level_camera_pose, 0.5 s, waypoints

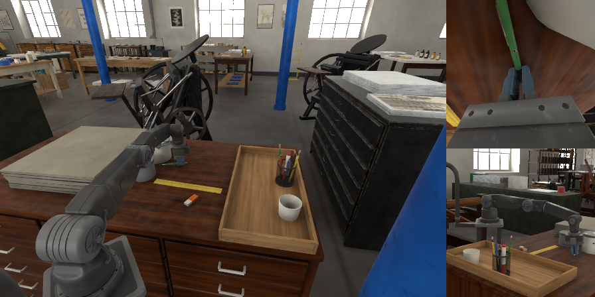R -217 580 962, -1 99 10, -15 -10 98, 10. Camera 1415, 0 46 89, 100 0 0
R446645490499599510485490598010

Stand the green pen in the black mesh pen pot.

R448641490501599510486490599000
